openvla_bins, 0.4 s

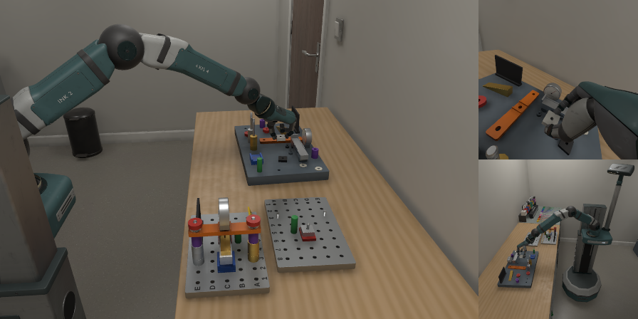R 137 -78 1223, 3 65 76, 100 -9 4, 14, tips 16 25 124, 15 64 125, 7 44 66. Base. Camera 596, -2 -89 -46

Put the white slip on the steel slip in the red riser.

128 128 128 128 128 128 0 128 128 128 128 128 128 128 128 128 45 128 128
